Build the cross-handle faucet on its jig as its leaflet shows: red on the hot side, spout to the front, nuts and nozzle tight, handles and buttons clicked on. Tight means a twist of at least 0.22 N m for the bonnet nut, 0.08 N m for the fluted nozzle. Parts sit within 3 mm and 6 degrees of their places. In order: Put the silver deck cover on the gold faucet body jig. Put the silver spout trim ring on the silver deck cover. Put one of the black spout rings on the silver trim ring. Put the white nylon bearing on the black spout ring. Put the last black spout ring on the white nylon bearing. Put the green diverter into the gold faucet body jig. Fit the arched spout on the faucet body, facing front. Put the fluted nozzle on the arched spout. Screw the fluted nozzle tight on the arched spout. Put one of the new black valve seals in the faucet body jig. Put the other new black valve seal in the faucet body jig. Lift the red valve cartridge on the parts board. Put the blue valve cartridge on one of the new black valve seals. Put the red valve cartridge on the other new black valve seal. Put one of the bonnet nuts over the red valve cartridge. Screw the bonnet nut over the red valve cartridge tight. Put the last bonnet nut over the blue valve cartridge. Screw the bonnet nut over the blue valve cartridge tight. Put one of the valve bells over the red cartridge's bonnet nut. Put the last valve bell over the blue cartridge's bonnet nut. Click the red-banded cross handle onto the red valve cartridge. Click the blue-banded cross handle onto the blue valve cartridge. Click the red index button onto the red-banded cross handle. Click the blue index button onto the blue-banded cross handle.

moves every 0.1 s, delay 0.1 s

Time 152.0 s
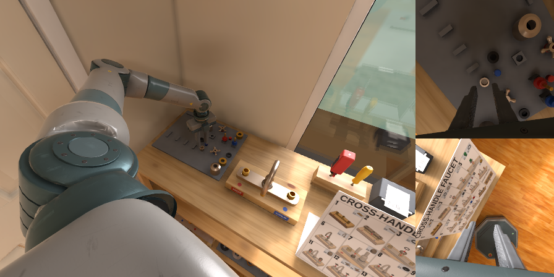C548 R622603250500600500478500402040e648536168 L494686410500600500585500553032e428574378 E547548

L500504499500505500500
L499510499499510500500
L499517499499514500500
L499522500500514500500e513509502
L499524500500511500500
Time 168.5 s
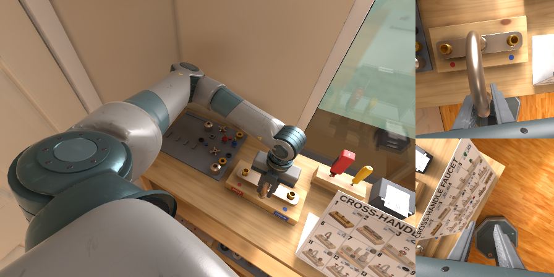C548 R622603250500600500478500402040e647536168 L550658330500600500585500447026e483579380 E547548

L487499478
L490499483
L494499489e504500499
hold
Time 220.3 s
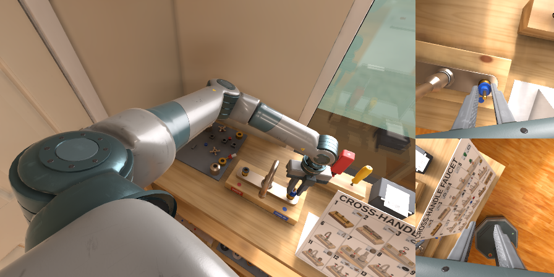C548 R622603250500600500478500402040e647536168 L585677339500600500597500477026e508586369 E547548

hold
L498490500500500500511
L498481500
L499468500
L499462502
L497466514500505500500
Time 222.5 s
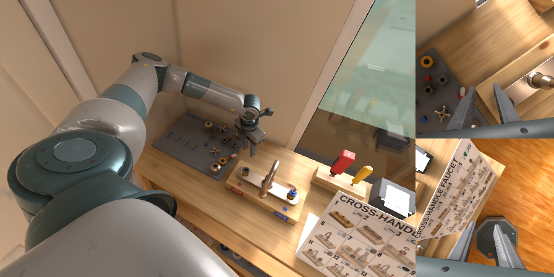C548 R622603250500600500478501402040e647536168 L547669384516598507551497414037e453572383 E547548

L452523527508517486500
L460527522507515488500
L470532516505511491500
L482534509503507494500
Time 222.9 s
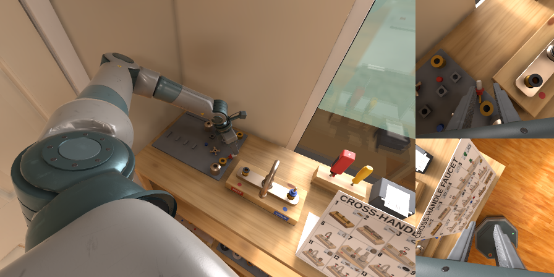C548 R622603250500600500478500402040e648536168 L531677394534593510531499405037e434572380 E547548

L491532504502503497500
L497522501
L499512499
hold
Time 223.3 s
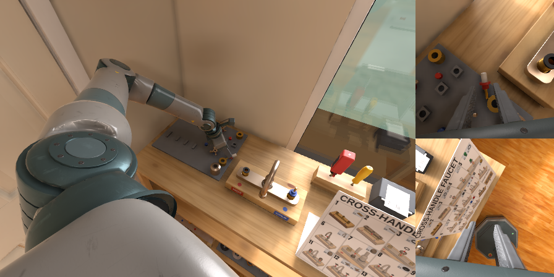C548 R622603250500600500478500402040e648536168 L526688396540591510525499403037e432575378 E547548

hold
hold
hold
hold
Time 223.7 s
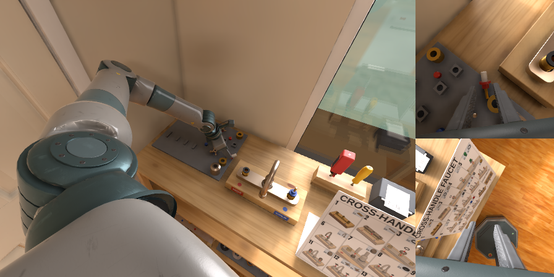C548 R622603250500600500478500402040e648536168 L526689396540591510525500403037e432576378 E547548

hold
L501499499
L501498498
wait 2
L500499499
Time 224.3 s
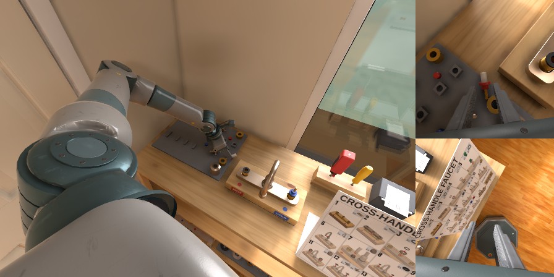C548 R622603250500600500478500402040e648536168 L527689396540591510525500403037e432576378 E547548

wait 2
L503509500
L506518500
L509524501500501500500
L509522501
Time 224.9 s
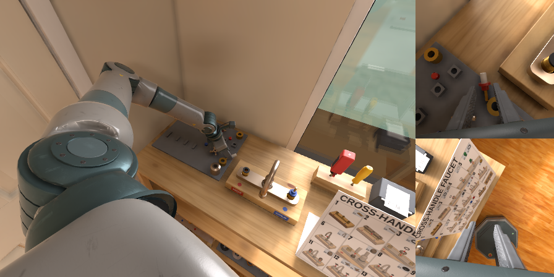C548 R622603250500600500478500402040e648536168 L528692396540591510525500403037e434578379 E547548

L506516501
L504510500
hold
hold
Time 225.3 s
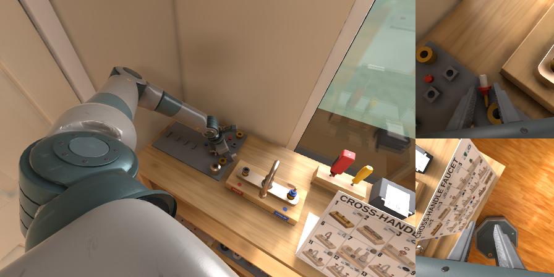C548 R622603250500600500478500402040e647536168 L530697397540591510524500403037e438581378 E547548

hold
hold
L500499499500500500495
hold
hold
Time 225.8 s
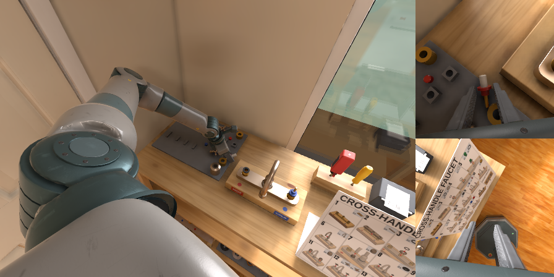C548 R622603250500600500478500402040e647536168 L530698397540591510524500403033e438582378 E547548

hold
L499499499501500500486
hold
hold
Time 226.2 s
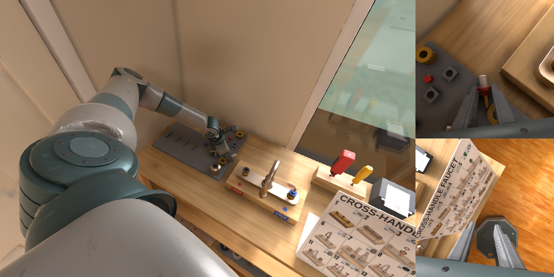C548 R622603250500600500478500402040e647536168 L530698397540591510524500403028e438582378 E547548

hold
L500494499
L500487499
L500477499
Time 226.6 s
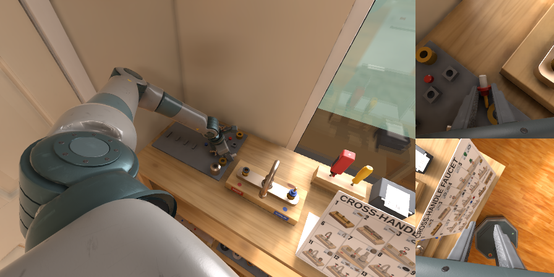C548 R622603250500600500478500402040e647536168 L530697397540591510524500403028e438582378 E547548

L500469499
L499471499
L499480498
hold
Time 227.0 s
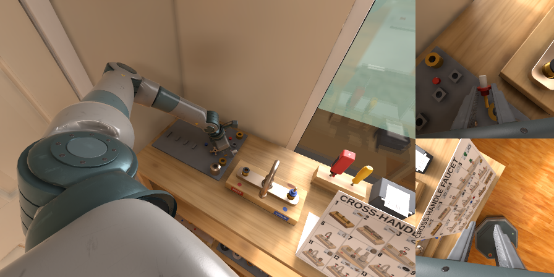C548 R622603250500600500478500402040e647536168 L530689397540591510525500403028e435578379 E547548

hold
hold
hold
hold
L500494500498493500500
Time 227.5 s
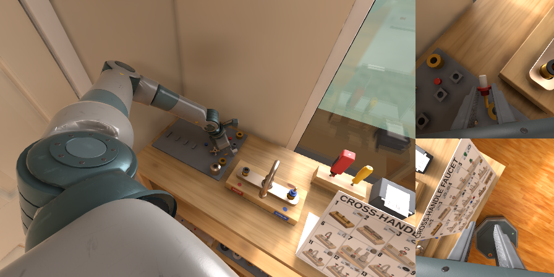C548 R622603250500600500478500402040e647536168 L530688397540591510524500403028e434577379 E547548

L501490500497486501500
L502485501496480501500
L502483500495477501500e504497502
L501482501495476501500
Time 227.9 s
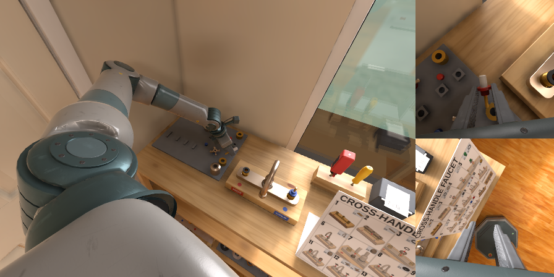C548 R622603250500600500478500402040e648536168 L530685397537592513538498407028e434577379 E547548

L502482500494476501500
L502483499493476501500
L502485496490477501500
L501488493487479501500
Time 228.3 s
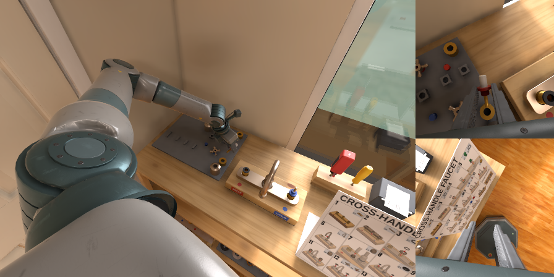C548 R622603250500600500478500402040e647536168 L531680398533593516558493419028e435575379 E547548

L501490491483482500500
L501492488481484499500
L502493487479485499500
L502493486478486499500
